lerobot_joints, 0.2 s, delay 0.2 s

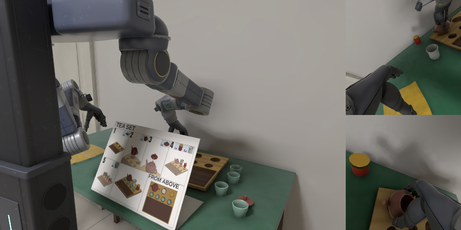R joints 10 64 -87 56 39 -75 87, 602 -76 61, -14 9 -99, 83 -52 -17, 75, tips 16 4 125, 21 94 126, 4 94 125, -13 88 122, -28 90 109. L joints -34 20 69 117 9 -98 -45, 422 290 156, 0 0 -100, -98 17 0, 96, tips 15 12 123, 21 -106 124, 4 -106 125, -13 -107 122, -28 -104 102. Torso joints 632. Base. Camera -430 -507 470, 90 39 -22, 40 -92 0
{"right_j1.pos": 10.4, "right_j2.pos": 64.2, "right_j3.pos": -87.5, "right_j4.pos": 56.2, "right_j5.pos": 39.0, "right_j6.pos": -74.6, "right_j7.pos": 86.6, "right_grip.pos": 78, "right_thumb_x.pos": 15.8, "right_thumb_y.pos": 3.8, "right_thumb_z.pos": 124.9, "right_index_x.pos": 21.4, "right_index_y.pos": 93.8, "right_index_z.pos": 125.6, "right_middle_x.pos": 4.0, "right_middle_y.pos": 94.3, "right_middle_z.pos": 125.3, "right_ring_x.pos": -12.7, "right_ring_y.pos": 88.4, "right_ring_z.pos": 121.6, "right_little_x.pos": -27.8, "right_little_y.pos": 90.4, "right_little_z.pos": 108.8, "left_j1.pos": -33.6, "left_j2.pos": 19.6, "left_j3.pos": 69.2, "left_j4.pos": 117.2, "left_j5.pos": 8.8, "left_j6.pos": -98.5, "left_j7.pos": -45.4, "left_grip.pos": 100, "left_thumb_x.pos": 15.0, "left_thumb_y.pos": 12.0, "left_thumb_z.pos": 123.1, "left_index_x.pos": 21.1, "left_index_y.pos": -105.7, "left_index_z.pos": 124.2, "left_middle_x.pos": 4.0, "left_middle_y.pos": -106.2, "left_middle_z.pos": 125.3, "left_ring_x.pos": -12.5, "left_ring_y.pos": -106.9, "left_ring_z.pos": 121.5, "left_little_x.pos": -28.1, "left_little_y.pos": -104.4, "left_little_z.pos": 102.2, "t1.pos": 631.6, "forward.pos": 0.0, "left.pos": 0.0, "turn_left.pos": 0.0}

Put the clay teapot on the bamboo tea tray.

{"right_j1.pos": 9.9, "right_j2.pos": 63.4, "right_j3.pos": -87.6, "right_j4.pos": 55.1, "right_j5.pos": 38.3, "right_j6.pos": -73.6, "right_j7.pos": 86.7, "right_grip.pos": 63, "right_thumb_x.pos": 14.8, "right_thumb_y.pos": 30.8, "right_thumb_z.pos": 122.9, "right_index_x.pos": 20.6, "right_index_y.pos": 77.4, "right_index_z.pos": 126.3, "right_middle_x.pos": 4.6, "right_middle_y.pos": 84.1, "right_middle_z.pos": 125.0, "right_ring_x.pos": -12.1, "right_ring_y.pos": 86.1, "right_ring_z.pos": 121.6, "right_little_x.pos": -27.8, "right_little_y.pos": 90.3, "right_little_z.pos": 109.1, "left_j1.pos": -33.6, "left_j2.pos": 19.6, "left_j3.pos": 69.2, "left_j4.pos": 117.2, "left_j5.pos": 8.8, "left_j6.pos": -98.5, "left_j7.pos": -45.3, "left_grip.pos": 100, "left_thumb_x.pos": 15.0, "left_thumb_y.pos": 12.0, "left_thumb_z.pos": 123.1, "left_index_x.pos": 21.1, "left_index_y.pos": -105.7, "left_index_z.pos": 124.2, "left_middle_x.pos": 4.0, "left_middle_y.pos": -106.2, "left_middle_z.pos": 125.3, "left_ring_x.pos": -12.5, "left_ring_y.pos": -106.9, "left_ring_z.pos": 121.5, "left_little_x.pos": -28.2, "left_little_y.pos": -104.4, "left_little_z.pos": 102.2, "t1.pos": 631.7, "forward.pos": 0.0, "left.pos": 0.0, "turn_left.pos": 0.0}
